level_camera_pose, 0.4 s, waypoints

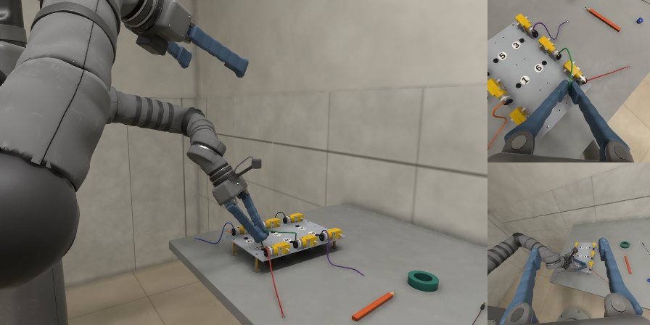R -60 -76 657, 51 35 79, 79 17 -59, 124. L 42 322 811, 54 82 -16, -36 6 -93, 1. Camera 402, 0 17 99, 100 0 0
R485481414551535579579517441124 L510580453554582484464506407001

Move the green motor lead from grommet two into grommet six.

L512570454554582483463506407000
